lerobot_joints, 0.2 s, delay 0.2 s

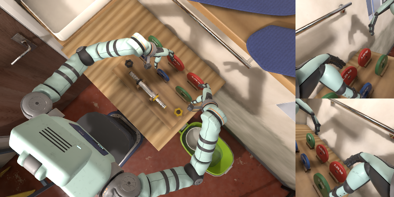R joints 52 49 -11 100 98 -103 61, 562 -221 240, -7 31 -95, 97 23 0, 74, tips 13 -4 104, 18 82 105, 3 83 105. L joints 71 26 -32 87 84 -98 69, 577 -8 239, -12 -29 -95, -93 38 0, 74, tips 13 4 104, 18 -82 105, 3 -83 105. Torso joints 239. Base. Camera 313 -148 1067, 10 10 -99, 65 -76 -1
{"right_j1.pos": 51.5, "right_j2.pos": 49.4, "right_j3.pos": -11.3, "right_j4.pos": 100.1, "right_j5.pos": 97.8, "right_j6.pos": -102.9, "right_j7.pos": 61.5, "right_grip.pos": 92, "right_thumb_x.pos": 12.9, "right_thumb_y.pos": -4.2, "right_thumb_z.pos": 104.3, "right_index_x.pos": 17.7, "right_index_y.pos": 81.8, "right_index_z.pos": 105.4, "right_middle_x.pos": 3.5, "right_middle_y.pos": 83.0, "right_middle_z.pos": 105.2, "left_j1.pos": 71.4, "left_j2.pos": 26.0, "left_j3.pos": -31.7, "left_j4.pos": 87.3, "left_j5.pos": 83.6, "left_j6.pos": -97.8, "left_j7.pos": 69.1, "left_grip.pos": 92, "left_thumb_x.pos": 12.9, "left_thumb_y.pos": 4.1, "left_thumb_z.pos": 104.3, "left_index_x.pos": 17.7, "left_index_y.pos": -81.7, "left_index_z.pos": 105.4, "left_middle_x.pos": 3.5, "left_middle_y.pos": -82.8, "left_middle_z.pos": 105.3, "t1.pos": 238.7, "forward.pos": 0.0, "left.pos": 0.0, "turn_left.pos": 0.0}

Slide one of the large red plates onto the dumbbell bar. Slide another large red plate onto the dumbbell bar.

{"right_j1.pos": 54.2, "right_j2.pos": 41.5, "right_j3.pos": -14.1, "right_j4.pos": 86.3, "right_j5.pos": 82.2, "right_j6.pos": -93.6, "right_j7.pos": 58.5, "right_grip.pos": 68, "right_thumb_x.pos": 12.9, "right_thumb_y.pos": 5.5, "right_thumb_z.pos": 104.7, "right_index_x.pos": 17.7, "right_index_y.pos": 73.5, "right_index_z.pos": 104.6, "right_middle_x.pos": 3.5, "right_middle_y.pos": 74.5, "right_middle_z.pos": 105.2, "left_j1.pos": 72.1, "left_j2.pos": 21.3, "left_j3.pos": -31.8, "left_j4.pos": 70.6, "left_j5.pos": 72.1, "left_j6.pos": -85.9, "left_j7.pos": 63.9, "left_grip.pos": 67, "left_thumb_x.pos": 12.9, "left_thumb_y.pos": -5.5, "left_thumb_z.pos": 104.7, "left_index_x.pos": 17.7, "left_index_y.pos": -74.4, "left_index_z.pos": 105.7, "left_middle_x.pos": 3.5, "left_middle_y.pos": -74.3, "left_middle_z.pos": 105.3, "t1.pos": 238.7, "forward.pos": 0.2, "left.pos": 0.0, "turn_left.pos": 0.0}
